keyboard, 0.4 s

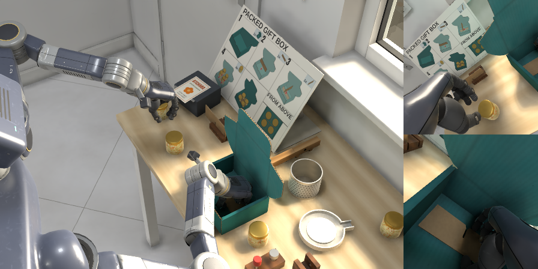R 78 1309 937, 0 100 0, 88 0 48, 33, tips 14 13 112, 15 77 113, 6 44 66, -10 41 59, -21 40 53. L -123 1127 1110, 1 100 0, -86 1 -50, 20, tips 15 -29 125, 24 -64 126, 6 -64 126, -10 -40 66, -22 -39 59. Base. Camera 2104, -1 74 68, 100 1 0

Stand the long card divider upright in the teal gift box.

R> x5 thumb 0 1 -2 index 0 -1 -2 middle 0 1 -1 ring -1 2 -2
